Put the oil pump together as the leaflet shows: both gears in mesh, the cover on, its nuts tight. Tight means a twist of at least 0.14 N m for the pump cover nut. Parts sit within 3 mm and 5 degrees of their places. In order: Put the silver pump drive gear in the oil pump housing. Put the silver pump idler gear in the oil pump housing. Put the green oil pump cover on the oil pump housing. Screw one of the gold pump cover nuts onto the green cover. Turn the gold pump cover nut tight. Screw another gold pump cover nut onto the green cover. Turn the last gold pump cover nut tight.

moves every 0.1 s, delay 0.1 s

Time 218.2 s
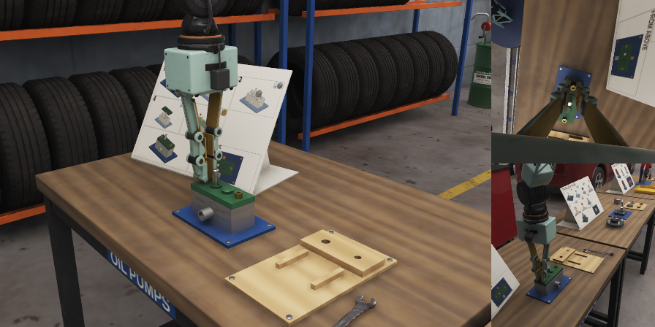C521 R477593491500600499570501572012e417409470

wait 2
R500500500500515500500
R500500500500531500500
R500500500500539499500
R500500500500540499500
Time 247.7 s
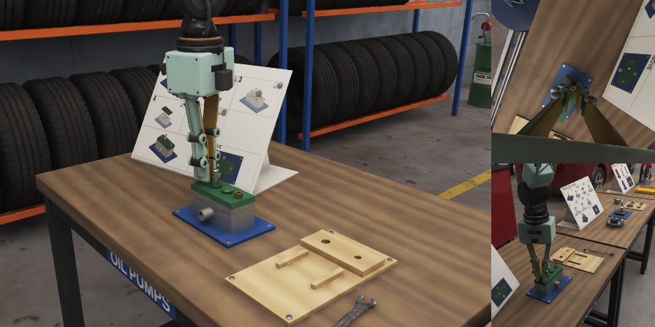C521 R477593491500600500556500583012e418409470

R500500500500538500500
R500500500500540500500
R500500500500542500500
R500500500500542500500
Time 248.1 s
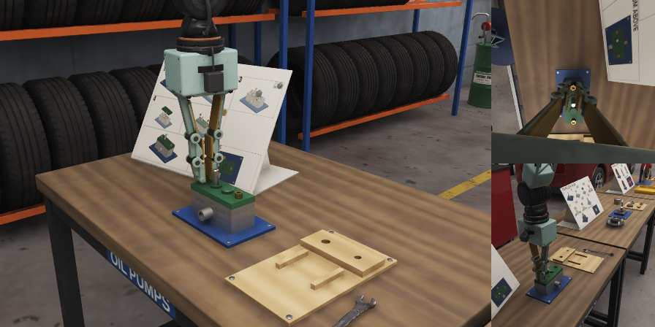C521 R477593491500600500589500545012e417409470

R500500500500542500500
R500500500500541500500
R500500500500541500500
R500500500500542500500
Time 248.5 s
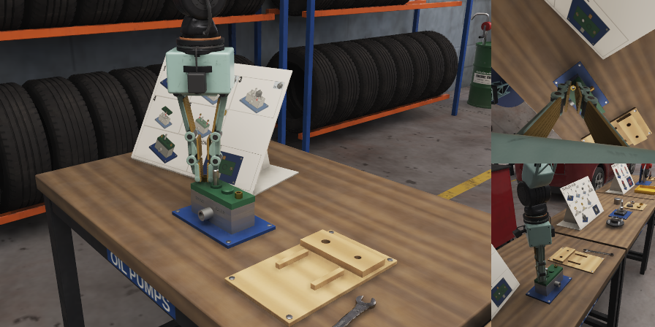C521 R477593491500600500599500484012e418409470

R500500500500542500500
R500500500500541500500
R500500500500541500500
R500500500500542500500
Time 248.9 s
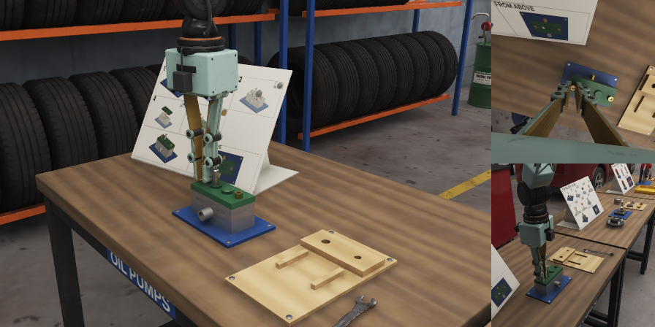C521 R477593491500600500565500424012e418409470

R500500500500542500500
R500500500500542500500
R500500500500541500500
R500500500500542500500
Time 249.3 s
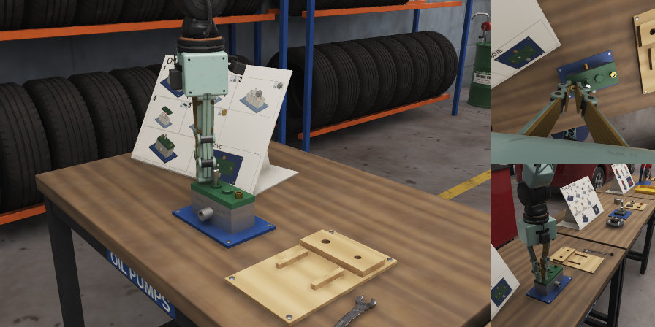C521 R477593491500600500516500401012e418409470

R500500500500542500500
R500500500500542500500
R500500500500542500500
R500500500500541500500
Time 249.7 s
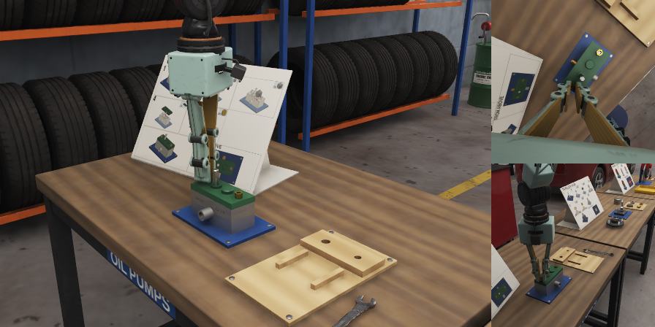C521 R477593491500600500455500411012e418409470

R500500500500541500500
R500500500500542500500
R500500500500542500500
R500500500500540500500
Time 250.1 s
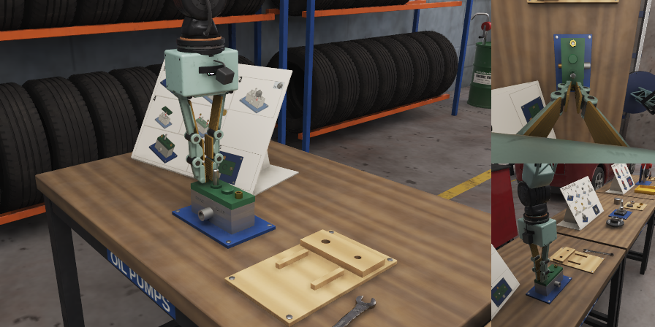C521 R477593491500600500408500461012e418409470

R500500500500538500500
R500500500500530500500
R500500500500520500510
R500500500499511500506
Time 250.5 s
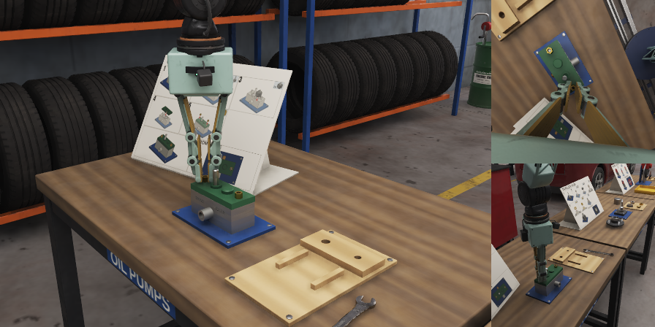C521 R477594491500600500400500505013e418409470

hold
hold
R500500500
hold
hold
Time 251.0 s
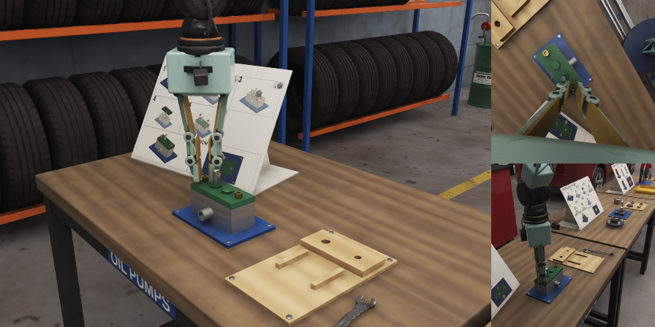C521 R477593491500600499400500508018e418409471

R500499500500499500500
R500496500500494500500
R500493500500487500500
R500493500501474500500
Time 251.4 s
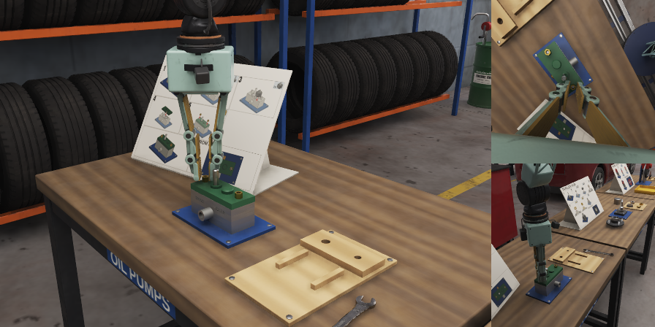C521 R477592491500600499400500502018e417409470

R500495500500464500500
R500497500500459500500
R500499500500458500500
R501500499500458500500
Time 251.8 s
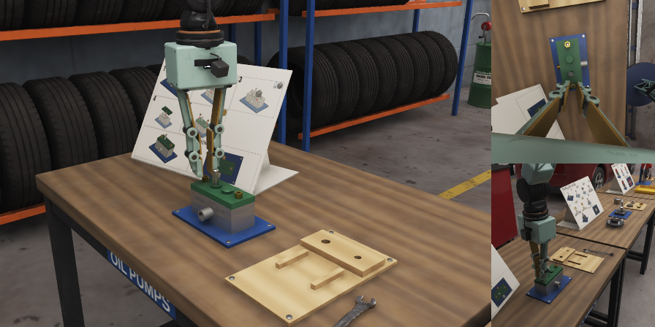C521 R477590491500600500413500451018e416407470

R501500500500458500500
R500500501500458500500
R500500500500459500500
R500500500500459500500
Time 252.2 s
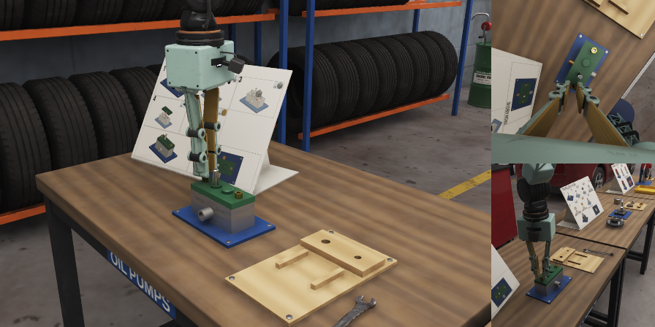C521 R477590491500600500458500409018e416407470

R500500500500458500500
R500500500500458500500
R500500500499459500500
R500500500499459500500
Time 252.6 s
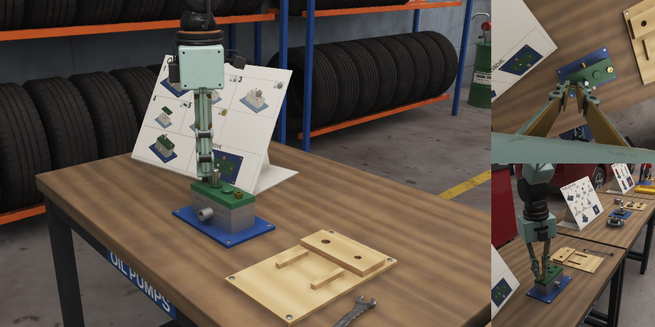C521 R477590491500600500519500402018e416407470

R500500500500458500500
R500500500500458501500
R500500500500459501500
R500500500500459500500
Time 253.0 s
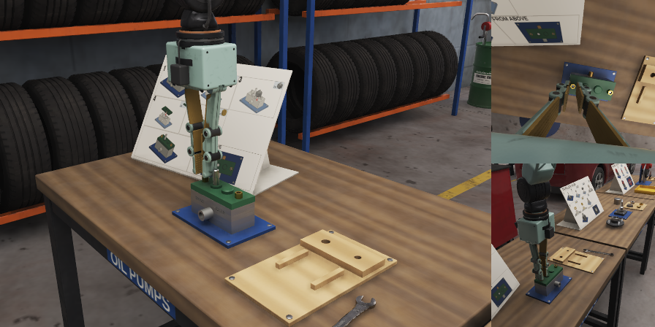C521 R477590491500600500573500431018e416407470

R500500499500458500500
R500500500500458500500
R500501501500458500500
R499500500500458500500
